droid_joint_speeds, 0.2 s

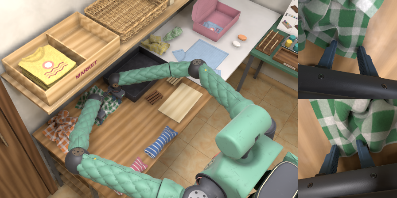R joints 79 25 -96 71 83 -77 -49, 935 -108 814, 0 0 -100, 99 11 0, 36. L joints 87 24 -109 76 92 -69 -30, 905 85 814, 0 0 -100, -99 -14 0, 41. Torso joints 695. Base. Camera -25 700 2474, 39 -46 -80, -73 -68 4

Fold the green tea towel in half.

[-0.01, 0.00, 0.01, -0.01, 0.01, 0.02, -0.02, 0.74, -0.01, 0.00, 0.00, -0.02, 0.00, 0.00, -0.02, 0.72, -0.001, 0.000, 0.000, 0.00]
